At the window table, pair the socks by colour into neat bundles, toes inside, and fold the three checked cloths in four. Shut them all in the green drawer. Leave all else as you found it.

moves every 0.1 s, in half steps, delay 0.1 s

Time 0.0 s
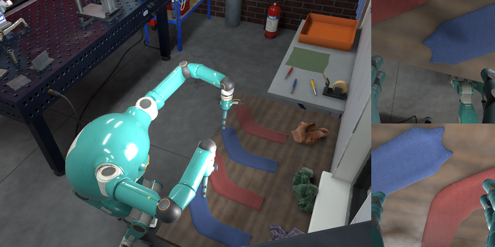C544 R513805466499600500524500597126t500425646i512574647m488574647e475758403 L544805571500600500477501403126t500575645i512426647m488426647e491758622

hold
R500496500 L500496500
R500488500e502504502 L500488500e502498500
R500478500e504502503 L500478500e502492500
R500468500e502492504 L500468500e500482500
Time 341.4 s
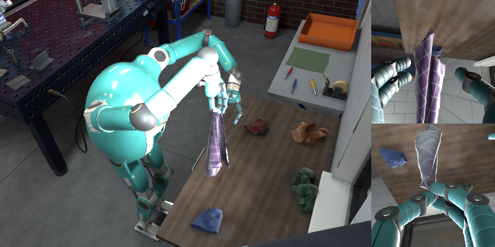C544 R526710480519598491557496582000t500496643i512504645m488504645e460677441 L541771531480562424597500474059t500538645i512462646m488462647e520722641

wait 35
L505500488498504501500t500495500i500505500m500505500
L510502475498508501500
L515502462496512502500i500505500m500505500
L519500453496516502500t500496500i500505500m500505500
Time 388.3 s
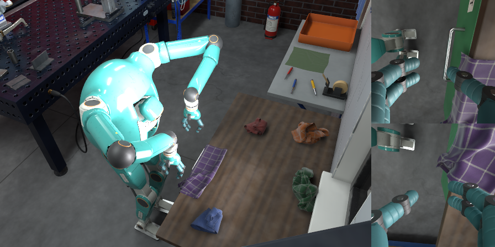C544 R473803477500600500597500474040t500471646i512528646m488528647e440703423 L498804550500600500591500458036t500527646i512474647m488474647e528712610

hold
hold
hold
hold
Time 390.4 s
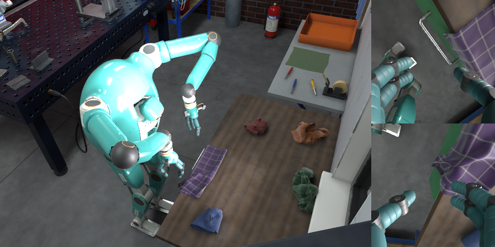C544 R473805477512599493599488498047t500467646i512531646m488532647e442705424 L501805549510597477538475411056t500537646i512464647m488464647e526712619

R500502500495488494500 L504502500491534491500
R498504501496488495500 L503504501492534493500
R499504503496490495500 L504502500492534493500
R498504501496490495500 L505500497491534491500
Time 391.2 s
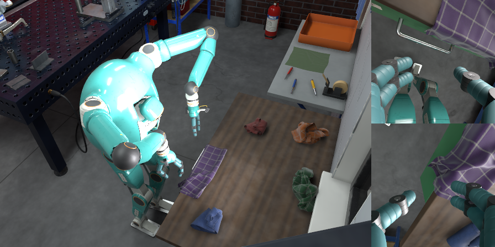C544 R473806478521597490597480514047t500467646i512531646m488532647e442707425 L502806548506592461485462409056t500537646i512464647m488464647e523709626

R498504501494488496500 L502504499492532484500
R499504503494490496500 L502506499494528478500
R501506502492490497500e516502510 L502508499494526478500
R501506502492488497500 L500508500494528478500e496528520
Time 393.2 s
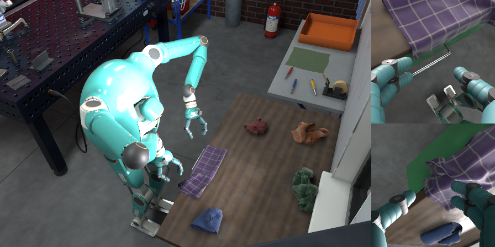C544 R473810479536592482585476548047t500467646i512531646m488532647e450712429 L503811548517577439412484455056t500537646i512464647m488464647e512733647

R501504502491488495500 L504508500494528474500e459540535
R501506502492488497500 L503508501493528477500e463532529
R499508503492488497500 L503510501493528477500e467530527
R501504502494488496500 L504508498493528477500e472524520
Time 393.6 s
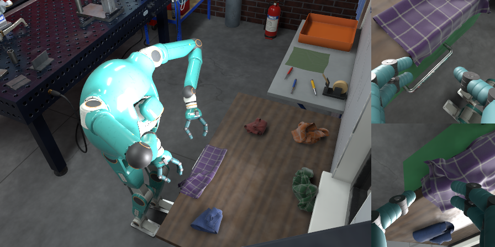C544 R473811480540589480579477557047t500467646i512531646m488532647e452714431 L504813548517572432403499475056t500537646i512464647m488464647e504742655

R499506503494488496500 L502510499493526477500e478518515
R498506501492488497500 L502508499493526477500e482512513
R498508501492488497500 L504508498497526475500e481518511
R501508502491490495500 L503510496498524472500e479524508
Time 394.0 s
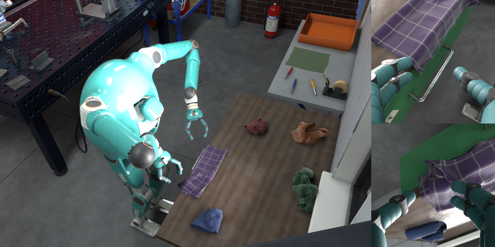C544 R473812480544587479573479565047t500467646i512531646m488532647e454716433 L505815547514566426401516495056t500537646i512464647m488464647e499746658

R500510504491490495500 L504512494499520470500e473536509
R499510503489490496500 L506512495500516469500e466546508
R499512503490490498500 L505514496502516468500e461550508
R501510502489490496500 L505514493501516466500e458550505
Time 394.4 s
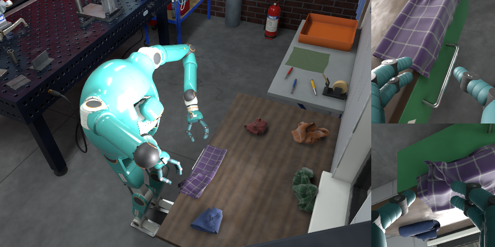C544 R473814481549584477567481572047t500467646i512531646m488532647e457719435 L506817546518562424408538509056t500537646i512464647m488464647e493753660

R501510502489490496500 L505514493501516466500e455548504
R501510502489490496500 L504514494502516468500e454546502
R499512503489490496500 L505516496502514468500e456544501
R499510503489490496500 L506514495500514467500e457540499
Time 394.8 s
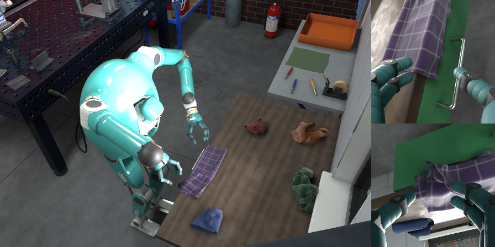C544 R473816481553581474561486578047t500467646i512531646m488532647e460722439 L507820545523558422422559521056t500537646i512464647m488464647e484763661

R501510502490490498500 L506514495500516469500e461536497
R501510502489490496500 L505512493502516468500e464532495
R499512503489490496500 L504514494502516468500e466530494
R499510503489490496500 L505514493501516466500e471526494
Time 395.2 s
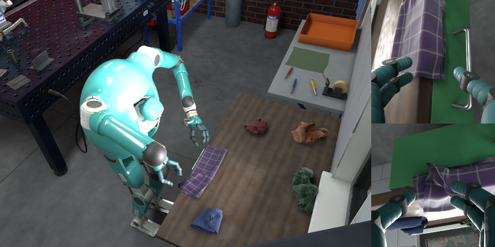C544 R473819481557577472554490584047t500467646i512531646m488532647e463726443 L508823543528553420442576530056t500537646i512464647m488464647e476771660

R499512503490490498500 L506514495501516466500e474522492
R501512502489490496500 L506514495501516466500e479520493
R501510502489490496500 L506514495502516468500e485516492
R498512501490490498500 L506516495502514468500e489516492
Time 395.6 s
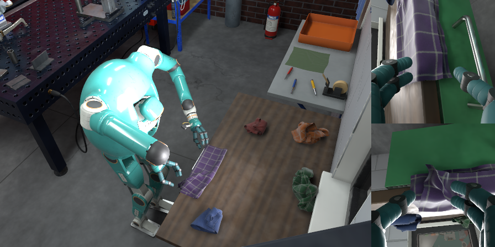C544 R474821482561573471547496588047t500467646i512531646m488532647e465730447 L510826542530547417467587537056t500537646i512464647m488464647e470776658

R501506502492492497500 L506508495500512473500e492510493
R498506501495496498500 L501508497500510482500e496506495
R501502502 L501502497e499502498
hold
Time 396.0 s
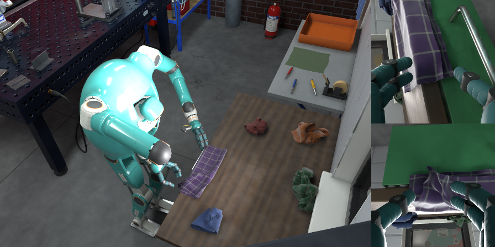C544 R474822482564571470542500591047t500467646i512531646m488532647e466733450 L510828541531542415486591540056t500537646i512464647m488464647e469778657

L502500499
hold
hold
hold
R497502499495496498500 Lt500502500i500498500m500498500
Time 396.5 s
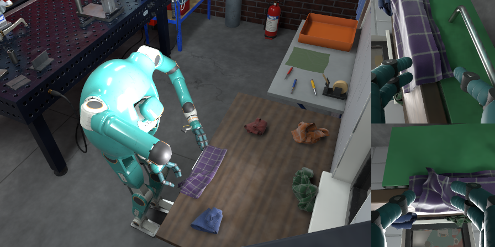C544 R474823482564571470543500591047t500467646i512531646m488532647e467734450 L510828541531542415485591540056t500537646i512464647m488464647e469778657

R496504500490492498500t500501500m500499500 L501502497t500504500i500496500m500496500
R493506503486486498500t500505499i500497499m500497499 L502502495
R490508503483484497500t500503500i500497500m500497500 L502502495t500503500i500497500m500497500
R488508503480484496500t500506499i500496500m500496500 L502502495t500504500i500496500m500496500
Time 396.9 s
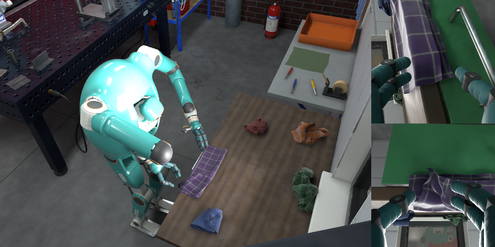C544 R473823482567568470537505593046t500468645i512531646m488531647e468736453 L511828540531542415485591540061t500540646i512462647m488462647e469779656

R488508503480482496500t500501500 L501502493i500496500m500496500
R490508503480482496500t500504500i500498500 L503502492t500505500i500495500m500495500
R490508503480484496500t500507499i500495499m500494499e501530521 L503502492
R488508503480484496500t500501500i500499500m500498500e493534508 L501502493t500505500i500495500m500495500
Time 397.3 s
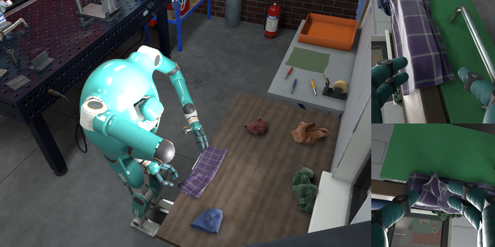C544 R471825483573561470525518595038t500472645i512527646m488527646e469742459 L511829539531542415485591540069t500544646i512457647m488457647e469780655

R489510501480482496500t500505499i500495499m500495499e487534500 L501502493i500496500m500496500
R497512499479482497500t500498501i500500501m500500501e487530495 L506502490t500503500i500496500m500496500
R505514497477482498500t500499501i500499501m500499501e482530486 L511504486t500502500
R511516495476480496500t500501500i500499500m500499500e478528477 L512502483
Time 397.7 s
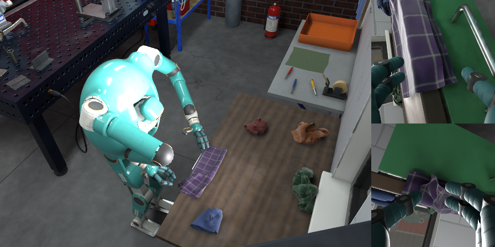C544 R469827483578555471513532594030t500477645i512524646m488523646e467749460 L512829537531542415485591540078t500548646i512453647m488453647e470781653

R511514495478480495500t500499500i500501500m500499500e475524476 L511500481
R507512497481484498500t500501500i500499500e480518481 L510500484
R505510497487490500500e487514486 L508502489
R504504498493494499500e492508493
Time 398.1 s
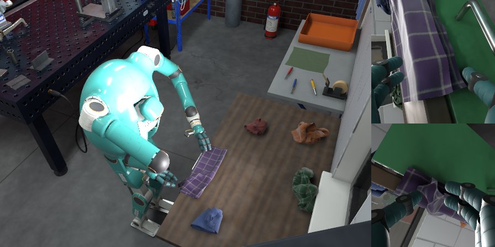C544 R471830482584548474501547588031t500476645i512524646m488523647e462754455 L514829534531542415486591539081t500549646i512452647m488452647e473782650

Ri500499500
Rt500499500
hold
R500502500 Lt500500499
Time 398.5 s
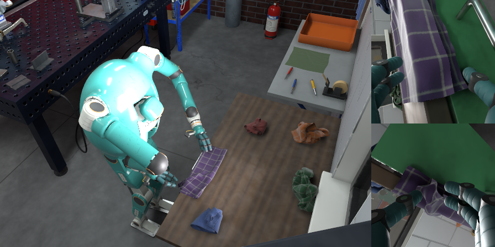C544 R472830482585547474499550587030t500476645i512523646m488523647e461755454 L515830533531542415485591540081t500550646i512452647m488452647e473782650

R504502498
R508504498e492500488
R513506496e489500481 L502500499
R517508494e490500483
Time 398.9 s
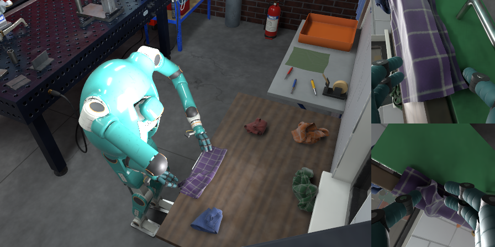C544 R473831482584547474499550587031t500476645i512523646m488523647e461755453 L515830533531542415485591540081t500550645i512452647m488452647e473782650

R519508493e490498485 L501500497
R520510495e490498485 Lt500500501
R517508494t500501500e490498485 L502498499
R515506495t500503500i500497500m500497500e491500486 Lt500497501i500502500m500502500
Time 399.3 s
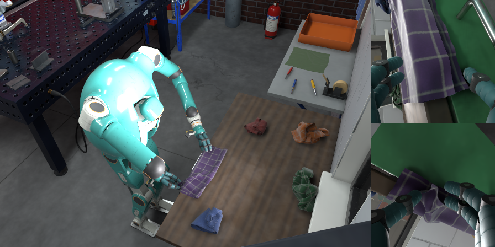C544 R477833481585547474499550587031t500476645i512523646m488523647e459755450 L515830533531542415485591540082t500550645i512452647m488452647e474782650

R508504498t500506499i500495499m500495499 L502496499t500494500i500503500m500504500
Rt500515495i500488497m500488497 L502494499t500487500i500509500m500509500
R500500500t500523491i500482494m500482494 L500494500t500478498i500514499m500514499
Rt500521491i500483494m500483494 L501494502t500476497i500516498m500515498
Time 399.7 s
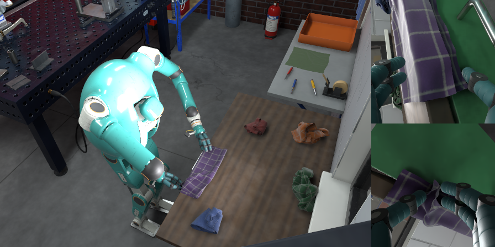C544 R478834480584547474499550587013t500486643i512516645m488516645e458755448 L515829533531543415485590540072t500546646i512457647m488457647e474782650

Ri500487496m500487495 L504492500t500474495i500517497m500517497
Rt500506499m500492499 L506490499t500503500i500496500m500496500
Rt500503500i500496500m500494499 L508488498t500508501m500492501
Rt500505499i500495499m500493498 L508492498t500508502i500492502m500492502
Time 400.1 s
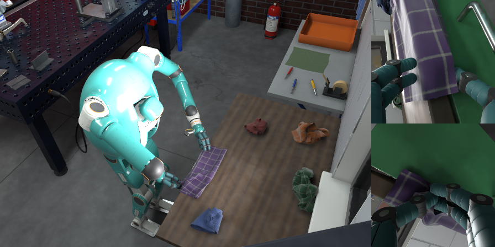C544 R478833480585547474499550587000t500498639i512504642m488506643e458755448 L514828534530543415484590540049t500534644i512468646m488468645e474781651

Rt500506498m500493497 L505498502t500504501i500498501m500498501
Rt500508497i500493498m500491497 L503496501t500497500i500503500m500503500
Rt500511495i500490496m500489495 L503494501501500497500t500494499i500505499m500505499
Rt500511494m500488494 L501494502t500485498i500510499m500510499
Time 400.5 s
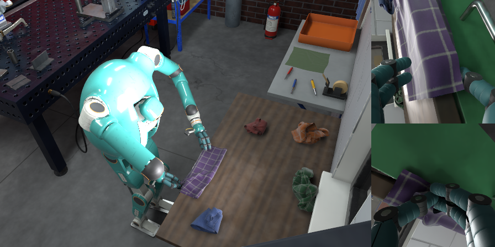C544 R478834480584547474499550587000t500498640i512504643m488505644e458755448 L515827534531543415485590540060t500540646i512464647m488464647e474781651

Rt500512494i500489495m500487494 L501494502t500477495i500515497m500515497
Lt500474493i500517496m500517496
Lt500502501i500495501m500495501
Rt500512493i500489495m500486494 Lt500509503
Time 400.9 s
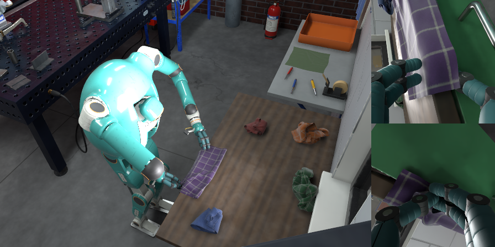C544 R478834480585547474499550587000t500499641i512503643m488505644e458755448 L514827535531544415485590541029t500526643i512479643m488479643e474781652

Lt500511503
Lt500507502i500495501
Rt500513493i500488494
Rm500486493 Lt500502500
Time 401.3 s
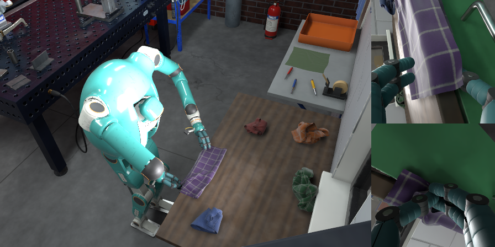C544 R478834480585547474499550587000t500499641i512503644m488504645e457755448 L514826534531543415485590540053t500537646i512467647m488467646e474781652

hold
Lt500499499
Rt500514492m500485493 L503500501i500501500
L501498502t500493498i500505499m500505499
Ri500488494 L497494504t500486497i500510498m500510498
L495494504t500478495i500516497m500516497
L495494504t500480495i500514497m500514497
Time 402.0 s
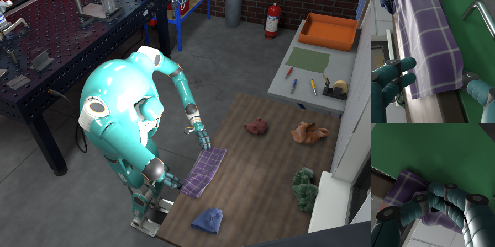C544 R478834480584547474499550587000t500499641i512503644m488504645e458755448 L514825535531543415485590540045t500533645i512471646m488471646e473780652

L497492504t500479493i500515496m500515496
L498492501t500487497i500509499m500509499
L496488502t500503503i500492504m500492504
L495486503t500502502i500493504m500493504
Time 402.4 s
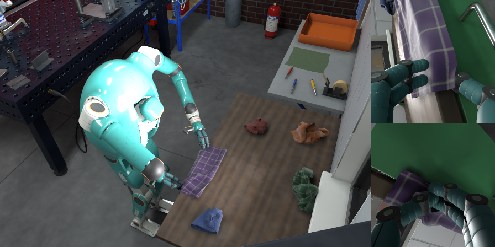C544 R478834480584547474499550587000t500499641i512502644m488504645e458755448 L513825535531543415485590540017t500521643i512488642m488487642e473780653

L494490505t500492498i500500501m500500501
L495500507t500484495i500511497m500511497
L497500504t500481493i500515495m500515495
L497498504t500501503i500498502m500498502
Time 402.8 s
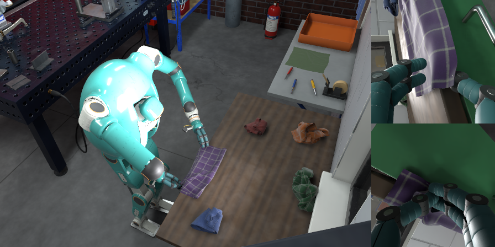C544 R478834480584547474499550587000t500499641i512502644m488504645e457755448 L512823536531542415486591540015t500517643i512486645m488485645e472779654

L497496504t500505503i500497502m500497502
L497496504t500500501i500501501m500501501
L497498504t500490496i500509497m500508497
Lt500501501i500500501m500499501
